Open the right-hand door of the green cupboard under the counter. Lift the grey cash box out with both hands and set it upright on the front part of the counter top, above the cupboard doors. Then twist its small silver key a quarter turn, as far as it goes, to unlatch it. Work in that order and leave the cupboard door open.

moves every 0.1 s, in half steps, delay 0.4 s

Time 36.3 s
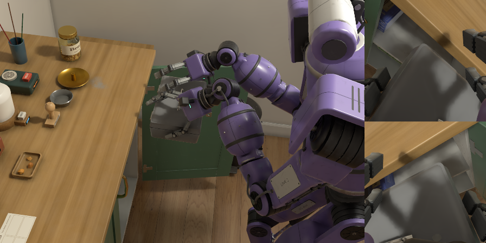C545 R505749548422563506550555567120e626742516 L500749501423564509456438565109e578741424

hold
hold
R488474468 L502470517
R483456461 L497452510
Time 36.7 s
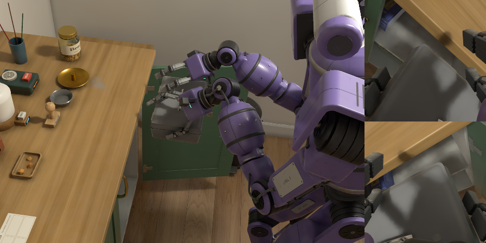C545 R506750548424564506551554567120e626741516 L501750501424565508455439565110e579741424

R476436449 L488432500511496497500
R470426439 L480422491
R461420432492506502500 L471416481
R454424423 L467420474
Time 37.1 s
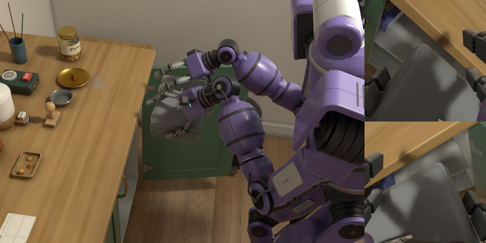C545 R504746546424564506551554567120e624742517 L500746500424564509455439565110e578740424

R449430416 L460428465
R443440410490506501500 L452438459
R436454406 L448452454509494501500
R433464404 L443464454509496501500
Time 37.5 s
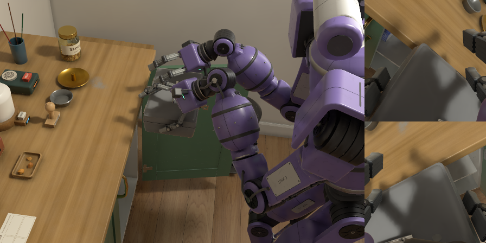C545 R497732537424564506551554567120e610743518 L493731491425565510455439565110e571739424

R431474403 L440474452
R431480403493506500500 L437478453
R427486405 L436484454509496501500
R426488407 L435488456
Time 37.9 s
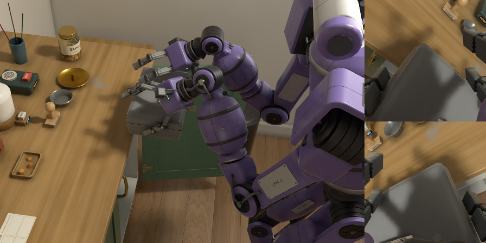C545 R485723523424564507552555566120e592743513 L480722476425565510456439565109e563738419

R424490411 L433490460e471490490
R422490411 L431492463e470486492
R421492413 L430494465e468484488
R421492413 L429494464e465482489
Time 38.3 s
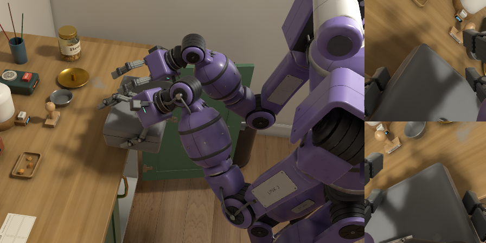C545 R470722508424564507552554566120e578741505 L464721461425565511456438565109e555736410

R421500416492506502500 L429502466e467484490
R425506422 L433506473e470482492
R438512432 L445514483e479486497
R453516441 L460518493507496500500e487492502
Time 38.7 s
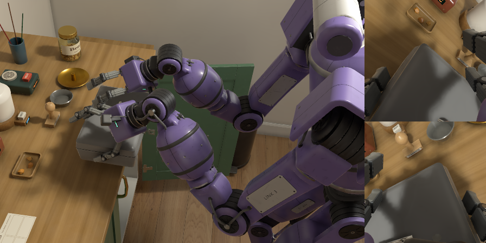C545 R453723494424565507552555565119e565736498 L448722448425565511456438565109e548733403

R470516453 L476518505e495498509
R482514462 L489516515
R491514467 L498516520
R494512471 L501514522
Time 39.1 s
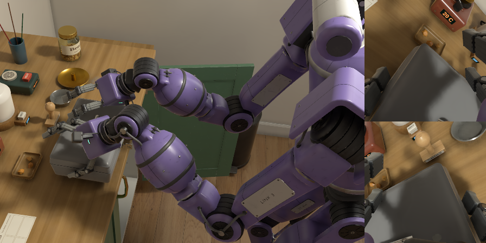C545 R440727486424564507553555565119e558732493 L435726439425565511456438565109e544731398

R495504472 L505504524
hold
L504500525
hold
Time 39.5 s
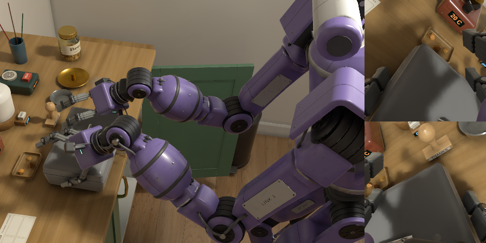C545 R436732483424564508552555565120e557731492 L431732436425565511456438565109e544731396

R498502476 L503500523
R499502490 L504500514
R504500505 L501498503
R519496515494504503500 L501498491
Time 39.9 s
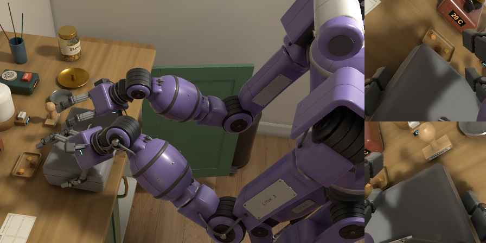C545 R436732483424565508553554566119e557731492 L431732436425565511456439566109e544731396

R538486522500502504500 L503498479
R564470513507498508500 L520490472
R582462498514494512491 L539484476e524512486
R586462491520492518500e577532519 L550480480e531516490
